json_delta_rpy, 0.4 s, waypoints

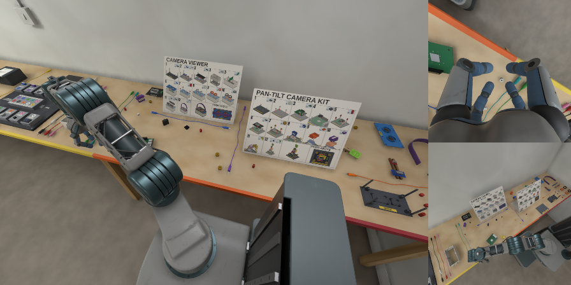R 633 -293 74, 0 0 -100, 97 -25 0, 44, tips 0 -31 157, 31 0 157, 0 31 157, -31 0 157. Base. Head -74 50. Camera -39 89 720, 17 -62 -77, -96 -27 0

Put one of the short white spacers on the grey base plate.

{"arm": {"position": {"x": 31.2, "y": -39.9, "z": 2.5}, "rotation": {"roll": 0.1, "pitch": -0.2, "yaw": -15.4}, "thumb": {"thumb_x": 0.0, "thumb_y": 0.0, "thumb_z": 0.9}, "index": {"index_x": -0.2, "index_y": 0.0, "index_z": 0.2}, "middle": {"middle_x": 0.0, "middle_y": -0.3, "middle_z": 0.2}, "ring": {"ring_x": 0.2, "ring_y": 0.0, "ring_z": 0.2}}}
